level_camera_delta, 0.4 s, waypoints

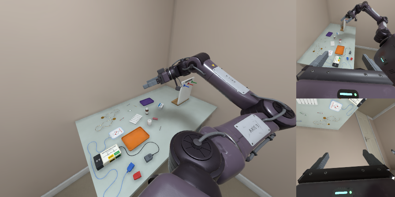R -3 224 511, -90 44 4, -15 -20 -97, 110. L -340 129 110, 60 49 63, 73 -1 -69, 110. Base. Camera 654, 0 53 85, 100 0 0

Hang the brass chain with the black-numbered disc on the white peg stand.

R502501502500500500500 L501500502500500500500 B488424593
